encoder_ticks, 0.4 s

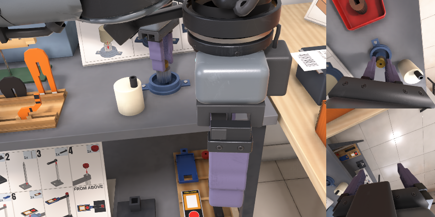R joints 17 -4 -14 82 2 -99 12, 518 -129 179, 0 0 -100, 0 -100 0, 94. L joints -3 -3 0 88 32 -84 126, 400 268 66, 1 0 -100, -36 -93 0, 28. Torso joints 633. Base. Camera 503 -359 409, -14 79 -60, 99 12 -8
2241,2003,1890,2977,2074,921,2186,94,2015,2009,2053,3052,2416,1091,3480,28,633,0,0,2048

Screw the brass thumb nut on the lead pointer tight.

2241,2003,1890,2977,2074,921,2186,94,2008,2021,2048,3058,2360,1088,3410,0,633,0,0,2048
